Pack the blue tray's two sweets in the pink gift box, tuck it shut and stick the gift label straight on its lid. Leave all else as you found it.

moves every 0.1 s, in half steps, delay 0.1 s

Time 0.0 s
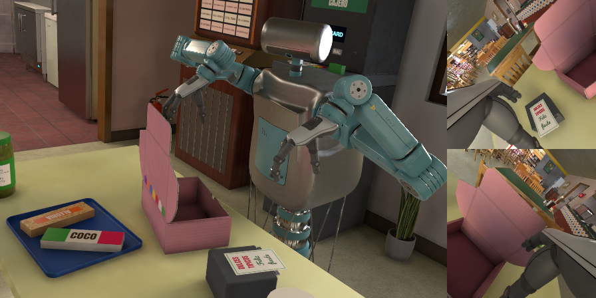C520 R479596570500600500411500455096t515488623i521606624m504606625e470556647 L550595486500600500589500545096t515512623i521394624m504394625e628593495

hold
R500492500 L500494500
R501478502e505480503 L503478500e490492498
R504460502e512460505 L504460502e487480498
R503448500498500501500e515448508 L501448502498500501500e490464498
R500452500e514452507 L500452500e493460498
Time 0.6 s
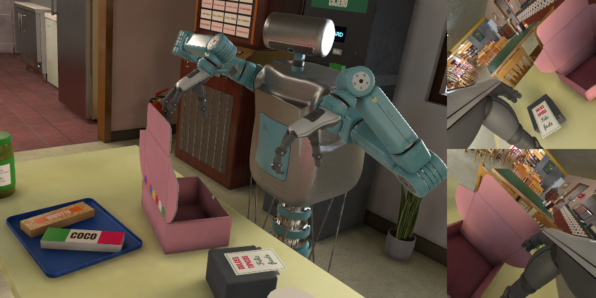C520 R480590570500600500411500455096t515488623i521606624m504606625e471551648 L551589486500600500589500545096t515512623i521394624m504394625e626591494

R497462500e511460506 L496462498e494466500
R496478498502500499500e508472503 L497476500e492480499
L499492498e493496501
L499500498e494504500
Le497502500
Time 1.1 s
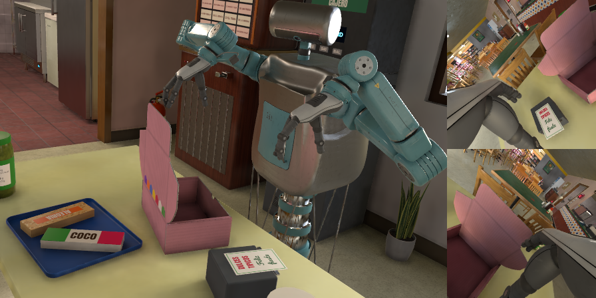C520 R479583570500600500411500455096t515488623i521606624m504606625e474542649 L550583486500600500589500545096t515512623i521394624m504394625e624584494

R500500500
hold
hold
R502502499499500498500
R507506499496502490500
R514512498492504478500
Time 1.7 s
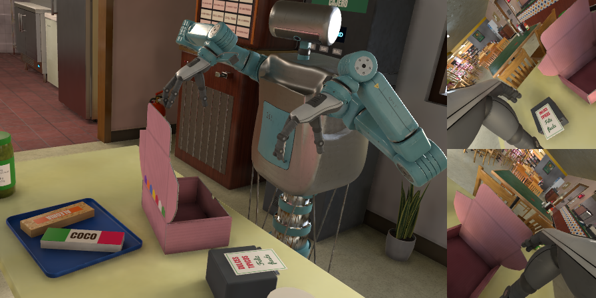C520 R479583570500600500411500455096t515488623i521606624m504606625e474542649 L550582486500600500589500545096t515512623i521394624m504394625e624584494

R523516496487508466500
R534518494482512452500e484528522 L500500500502500499500
R544518493479516439500e484530530
R550508493474522427500e482540534
R553496491472528416500e480554541
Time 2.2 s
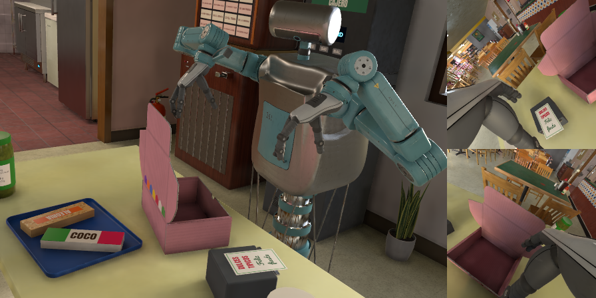C520 R488587568534593486412526461096t515488623i521606624m504606625e471549654 L550582486500600500589500545096t515512623i521394624m504394625e624584494

R550478491471534403500e481564548
R539456493473542390500e485566553
R519436497475548381500e490568562
R490418501479554372500e495570568
R455408510482556364500e502570572
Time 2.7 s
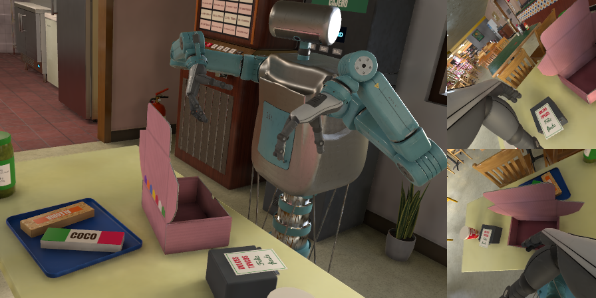C520 R501574564580517443461588472096t515488623i521606624m504606625e466568670 L550582486500600501589500545096t515512623i521394624m504394625e624584494

R416408520486558356500e509570577
R377416536489558350500e516566582
R345436553491556346500e524560585
R321462571489554345500
R308494590488552343500
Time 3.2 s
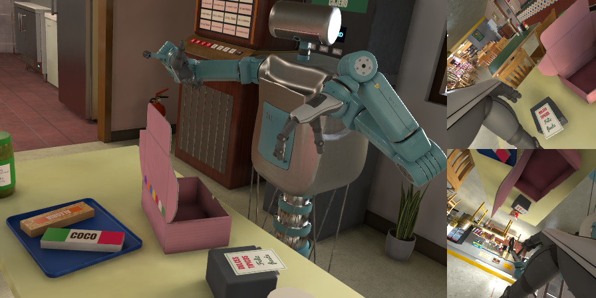C520 R474551570514444418554574459096t515488623i521606624m504606625e469581687 L550582486500600501589500545096t515512623i521394624m504394625e624584494

R308530609485550346500
R320560622482550351500
R341584631480548358500
R367600637476546367500
R396608636474546376500
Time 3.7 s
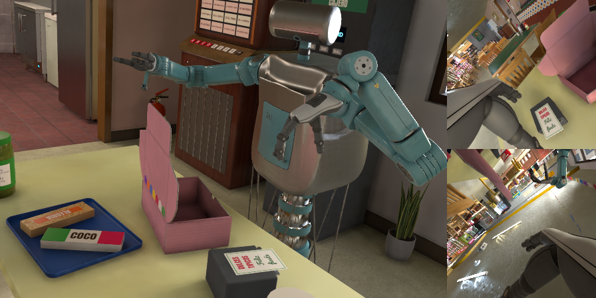C520 R423562600420487442559470425096t515488623i521606624m504606625e480589708 L550582486500600501589500545096t515512623i521394624m504394625e624584494

R424608632475546386500
R451604623476544396500
R473596609478544408500e534484542
R488584596481540421500e529488533
R502572581483536432500
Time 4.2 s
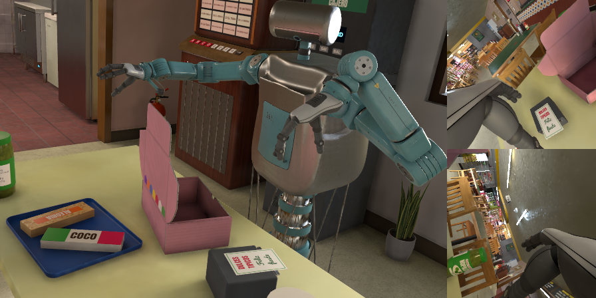C520 R405592635427561469473433431096t515488623i521606624m504606625e491585723 L550582486500600500589500545096t515512623i521394624m504394625e624584494

R508558567487532445500
R512544553489526457500
R510532539492520467500
R508520525496514477500
R505510512498506489500
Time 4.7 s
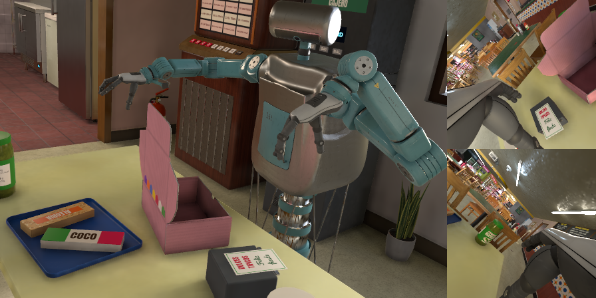C520 R408608652456586475428450452096t515488623i521606624m504606625e496580729 L550582486500600500589500545096t515512623i521394624m504394625e624584494

R503504503
hold
R500500500
hold
hold
B500498503
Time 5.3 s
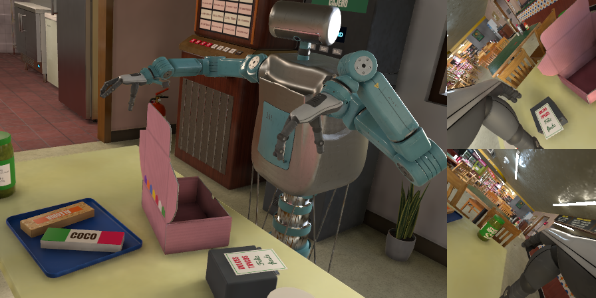C520 R409609653460588476424453455096t515488623i521606624m504606625e496579729 L550582486500600500589500545096t515512623i521394624m504394625e624584494

B500495510
B499490520
B499485529
B499481537
B499477544
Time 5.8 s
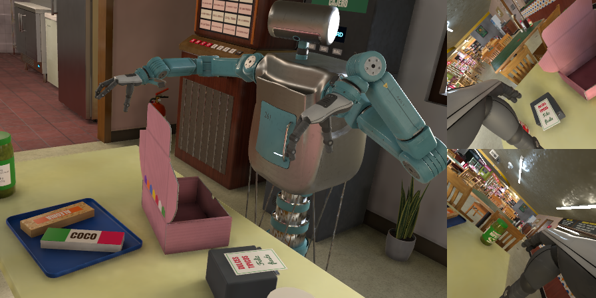C520 R405609645461588473428453449096t515488623i521606624m504606625e489579728 L558582489500600500586500551096t515512623i521394624m504394625e629584500

B499474551
B499470558
B499467564
B499465569
B499463573
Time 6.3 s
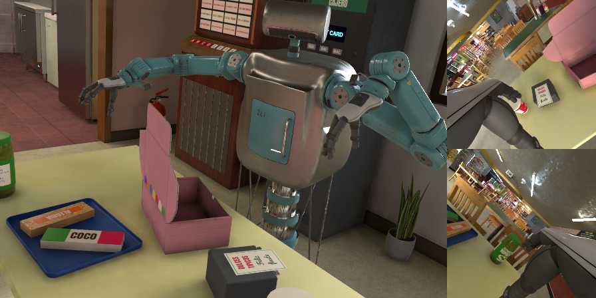C520 R397609617469588464442453433096t515488623i521606624m504606625e456579716 L583582502500600500571500571096t515512623i521394624m504394625e650584532

B500461577
B500459579
B500459580
B499459580
B499459580
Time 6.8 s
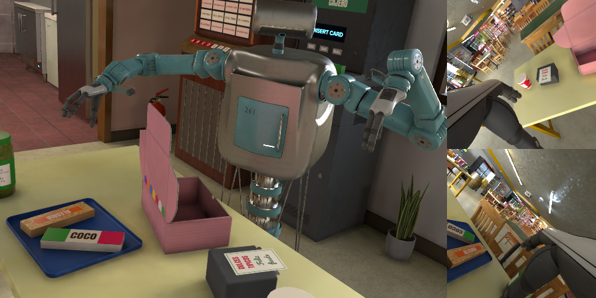C520 R395609584480588458462453420096t515488623i521606624m504606625e429580698 L606582524500600500549500587096t515512623i521394624m504394625e662584566

B500460579
B500462576
B499463572
B499465567
B499468562
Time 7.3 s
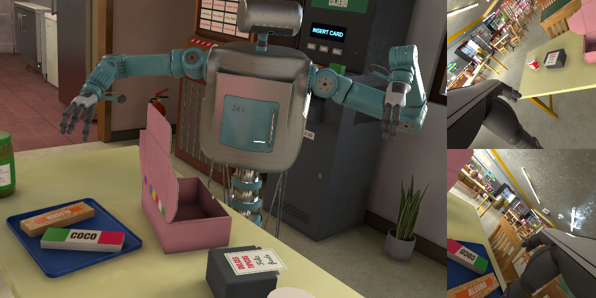C520 R406609547494588453489453412096t515488623i521606624m504606625e399580663 L624582556500600500519500598096t515512623i521394624m504394625e663584618

B499471557
B499475550
B499479542
B499483534
B500486526
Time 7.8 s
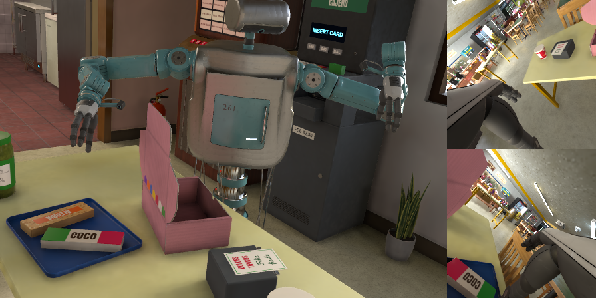C520 R416609529502588453504453412096t515488623i521606624m504606625e391579643 L630582574500600500502500600096t515512623i521394624m504394625e658584641

B500491518
B500496509
hold
hold
hold
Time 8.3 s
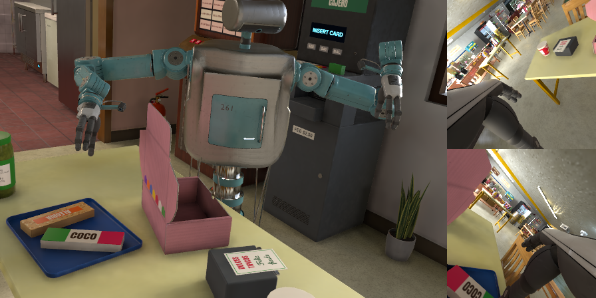C520 R419609524504588453508453412096t515488623i521606624m504606625e388579636 L631582579500600500498500600096t515512623i521394624m504394625e655584649

hold
hold
R500502500
R500508494503500500500t500506501i500494501m500494500
R501520486508500501500t500511501i500489501m500488500
R505536472517502501500t500511501i500488501m500488500
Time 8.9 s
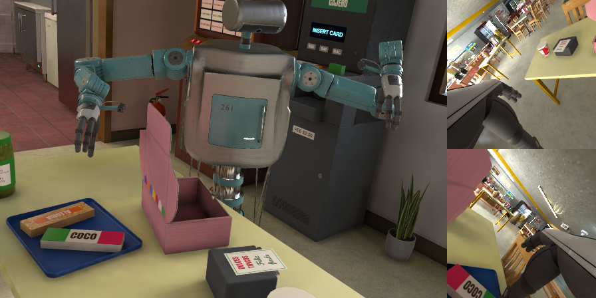C520 R419611523504589455508455411091t515494624i521599626m504600625e389581634 L631582579500600500498500600096t515512623i521394624m504394625e655584649

R507552462523502502500t500506500i500495500m500495500
R512566453528502502500t500505500i500496500m500495500
R512576447532502504500t500504500i500498500m500498500
R512580444535504504500t500512501i500492501m500495500
R511580445535504504500t500502500i500499500m500499500
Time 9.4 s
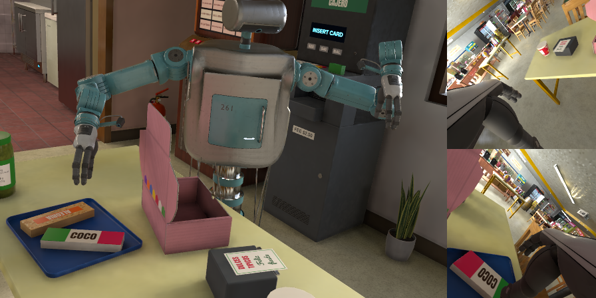C520 R421629512502598481507480402072t515504625i521590626m504592625e400594615 L631582579500600500498500600096t515512623i521394624m504394625e655584649

R512578453530502503500t500507500i500496500m500497500
R508576461523502502500t500496499i500503499m499500500
R505568475515502502500m500501500
R501556486508502503500t500495500m500501500
R499540493
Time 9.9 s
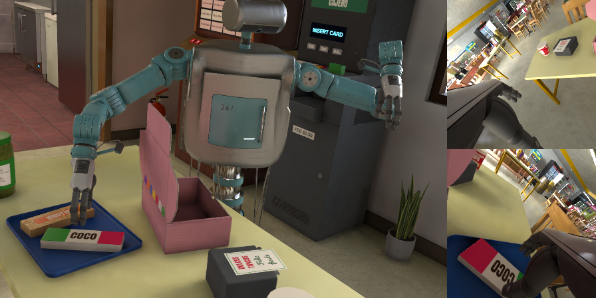C520 R423646504500600500506499400071t515505624i521590625m504591625e413597601 L631582579500600500498500600096t515512623i521394624m504394625e656584649

R499526498500500500500
R500512500
hold
hold
hold
R499510498
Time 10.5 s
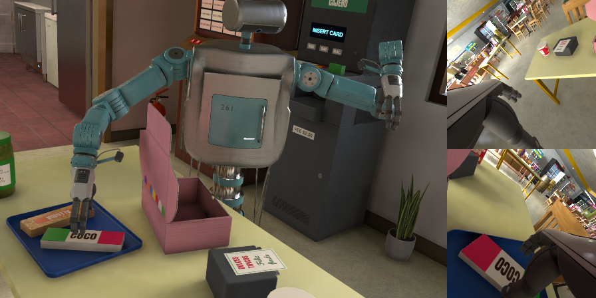C520 R423651503500600500506500400073t515503625i521591625m504591625e416599599 L631582579500600500498500600096t515512623i521394624m504394625e655584649

R499522498
R500534500
R502540499
R500540500
R500532500
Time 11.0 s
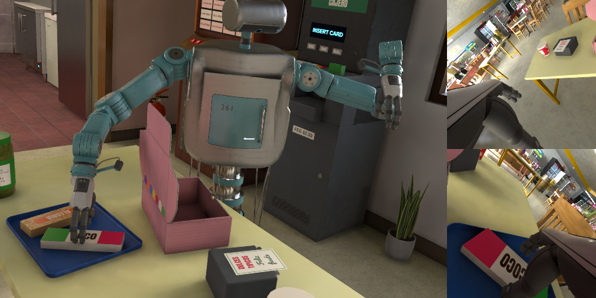C520 R423658503500600500506500400073t515503625i521591625m504591625e418601599 L631582579500600500498500600096t515512623i521394624m504394625e655584649

R500522500
R500516500
hold
hold
hold
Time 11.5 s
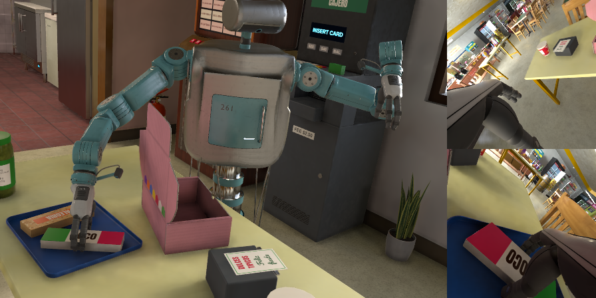C520 R423663503500600500506500400073t515503625i521591625m504591625e420603598 L631582579500600500498500600096t515512623i521394624m504394625e655584649

Rt500504500i500494500m500495500
hold
Rt500504500i500494500m500495500
Rt500504500i500494500m500495500
Rt500504500i500494500m500495500
Rt500504500i500499500m500495500
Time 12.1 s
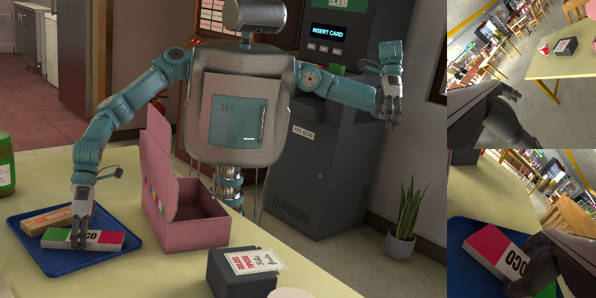C520 R423663503500600500506500400061t515508625i521583625m504584625e420603598 L631582579500600500498500600096t515512623i521394624m504394625e655584649

Rt500501500i500499500m500499500
Rt500505500i500496500
Rt500510500i500493500m500498500
Rt500513499i500492499m500496499
R500496500
R500490500t501512499i500491499m500495499
R500478500
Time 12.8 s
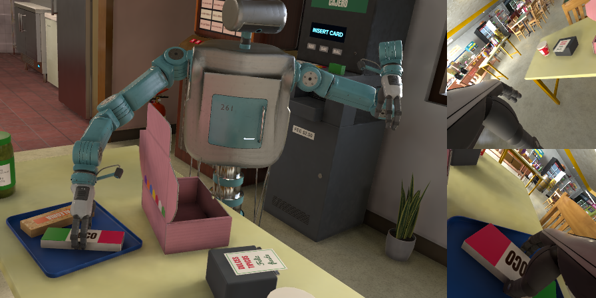C520 R423663503500600500506500400058t515509624i521582625m504582625e420603598 L631582579500600500498499600096t515512623i521394624m504394625e655584649

R500464500
R500450500
R500440500
R500434500e480472499
R500436500e482470497
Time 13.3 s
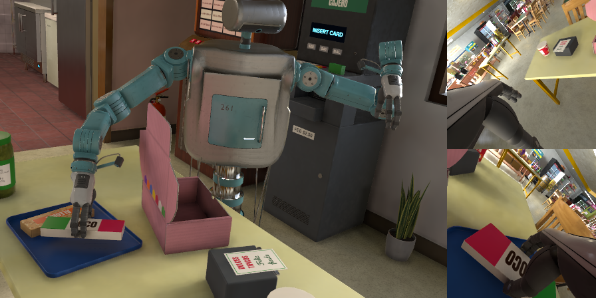C520 R423653503500600500506500400058t515509624i521581625m504582625e417600599 L631582579500600500498500600096t515512623i521394624m504394625e655584649

R500444500
R500462500
R500478500
R500490500
hold
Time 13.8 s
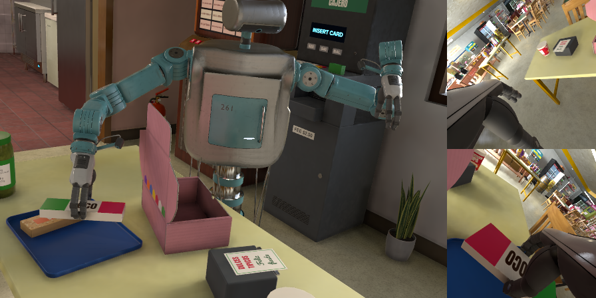C520 R423640503500600500506500400058t515509624i521581625m504582625e414594599 L631582579500600501498499600096t515512623i521394624m504394625e655584649

hold
hold
B500502498
B501505491
B503511482
B505517473
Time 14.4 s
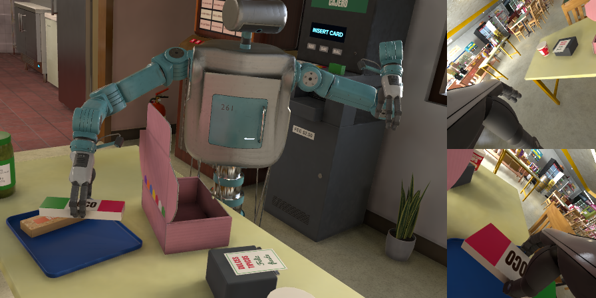C520 R422640504500600500505500400058t515509624i521581625m504582625e414594600 L631582578500600500499500600096t515512623i521394624m504394625e656584647

B507522464
B508527455
B510531447
B511535441
R502500499 B513539435
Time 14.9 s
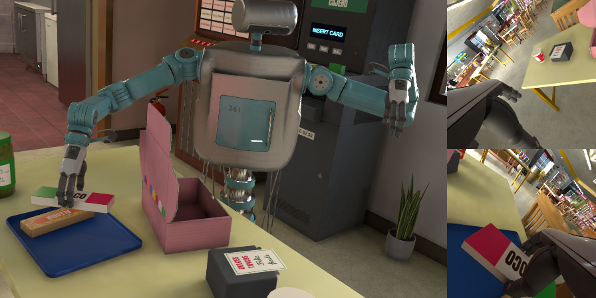C520 R410640519500600500488500401058t515509624i521581625m504582625e419594617 L628582556500600501516499599096t515512623i521394624m504394625e666584615

B514542430
B515544426
B515545423
B516547421
B516547420
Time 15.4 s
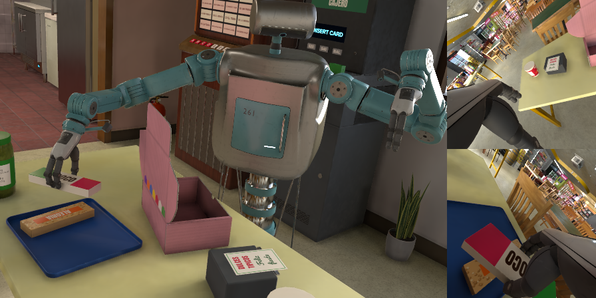C520 R396640546500600500461500408058t515509624i521581625m504582625e432594638 L615582521500600501543499590096t515512623i521394624m504394625e668584567

B516547420
B516546422
B515545424
B514542428
B513539433
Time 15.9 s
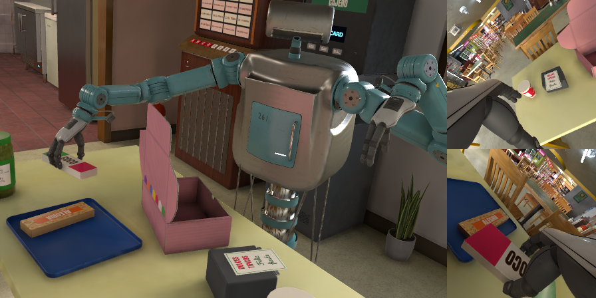C520 R390640576500600500437500422058t515509624i521581625m504582625e447594653 L595582492500600501566499575096t515512623i521394624m504394625e660584527

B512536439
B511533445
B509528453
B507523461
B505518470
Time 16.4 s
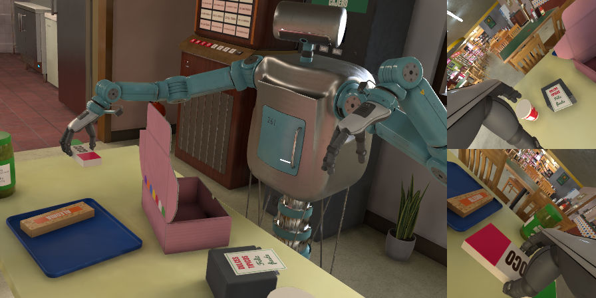C520 R391640600500600500421500438058t515509624i521581625m504582625e464594663 L572583473500600501581499559096t515512623i521394624m504394625e643584492

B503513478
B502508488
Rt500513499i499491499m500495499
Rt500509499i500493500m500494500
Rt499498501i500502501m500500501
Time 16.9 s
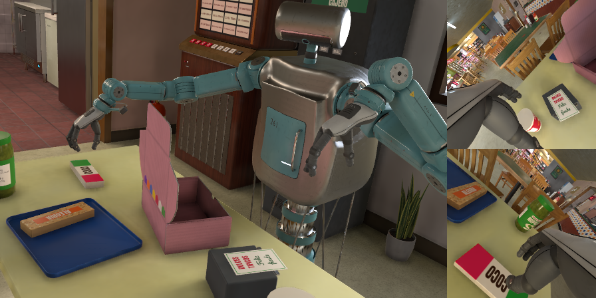C520 R393640608500600500417500444038t516521624i521572624m504577624e470594665 L564582468500600501585499553096t515512623i521394624m504394625e636584482

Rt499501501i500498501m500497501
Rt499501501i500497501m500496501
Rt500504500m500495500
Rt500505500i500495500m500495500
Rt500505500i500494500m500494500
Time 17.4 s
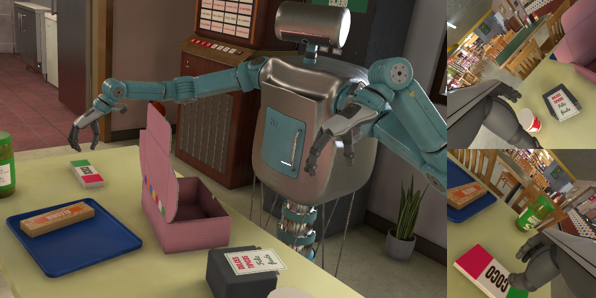C520 R393640608500600500417500444031t515524624i521568626m504572626e470594665 L564582468500600500585500553096t515512623i521394624m504394625e636584483

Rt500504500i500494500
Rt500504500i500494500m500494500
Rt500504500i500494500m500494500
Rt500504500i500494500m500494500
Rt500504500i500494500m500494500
